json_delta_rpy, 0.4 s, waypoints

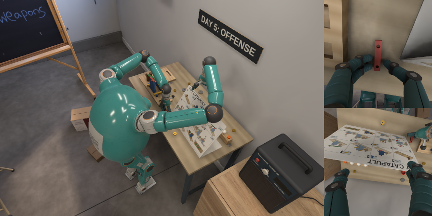R 453 -239 339, 0 0 -100, 0 100 0, 126, tips 0 -75 146, 12 74 147, -12 74 147. L 361 13 16, -1 1 -100, -5 -100 -1, 24, tips 0 21 145, 12 -20 146, -12 -20 146. Base. Camera -309 -760 1204, 42 51 -75, 77 -64 -1

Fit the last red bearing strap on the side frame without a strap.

{"right": {"position": {"x": 0.2, "y": -0.1, "z": -0.2}, "index": {"index_x": 0.0, "index_y": -0.1, "index_z": 0.0}, "middle": {"middle_x": 0.0, "middle_y": -0.1, "middle_z": 0.0}}, "left": {"position": {"x": 0.0, "y": 1.0, "z": -0.7}, "rotation": {"roll": -0.6, "pitch": 0.0, "yaw": 0.0}, "grip": 0.10, "thumb": {"thumb_x": 0.0, "thumb_y": -5.6, "thumb_z": 0.6}, "index": {"index_x": 0.0, "index_y": 6.0, "index_z": 0.0}, "middle": {"middle_x": 0.0, "middle_y": 7.6, "middle_z": 0.1}}}
